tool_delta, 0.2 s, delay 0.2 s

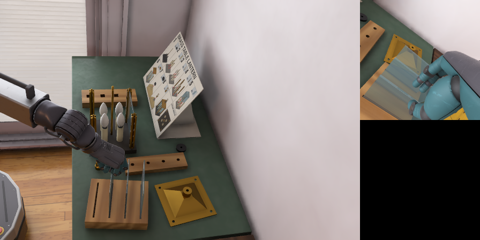R -83 920 737, 0 100 0, 100 0 6, 22, tips 15 29 122, 23 66 123, 6 66 123, -9 31 79, -18 32 70. Base. Camera 1906, 10 67 73, 99 -15 0

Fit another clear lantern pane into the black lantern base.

R499501525500500500485t500507500i500492499m500491500r500500499l500500501 B500500500
